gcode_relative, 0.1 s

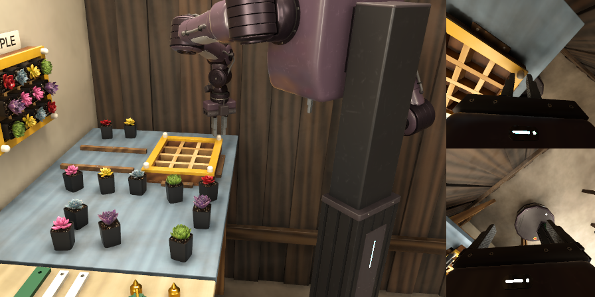R 276 -305 972, 0 0 -100, -93 -36 0, 110. L 519 -16 878, 0 0 -100, -18 -98 0, 24. Base. Camera -611 787 1411, 74 -54 -40, -58 -81 2

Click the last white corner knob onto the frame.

G4 P0
